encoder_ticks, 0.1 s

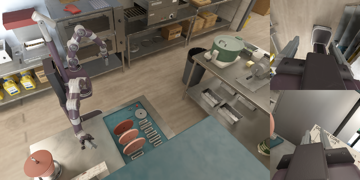R joints 115 49 49 68 -43 -98 -35, -25 -727 241, 34 -89 31, -74 -4 68, 30. L joints 0 17 10 117 0 36 0, 396 186 229, 0 0 -100, 0 -100 0, 94. Torso joints 752. Base. Camera 35 -1292 1398, 30 60 -75, 89 -45 0
3359,2601,2603,2820,1553,936,1653,30,2046,2243,2165,3378,2048,2455,2050,94,752,0,0,2048

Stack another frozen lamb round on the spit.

3366,2598,2577,2817,1452,986,1717,30,2046,2243,2165,3378,2048,2455,2050,94,752,0,0,2048
